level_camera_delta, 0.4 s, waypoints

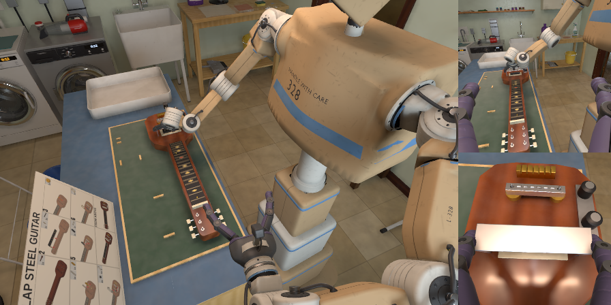R -282 797 958, -27 71 65, 92 0 38, 124, tips 0 -72 146, 0 69 148. L 20 516 344, -22 7 97, 97 0 22, 126, tips 0 75 146, 0 -74 147. Base. Camera 888, 0 71 70, 100 1 0

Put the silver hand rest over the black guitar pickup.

R499504502493500497485t500523505i500459505 L500500500500500500500 B500500500
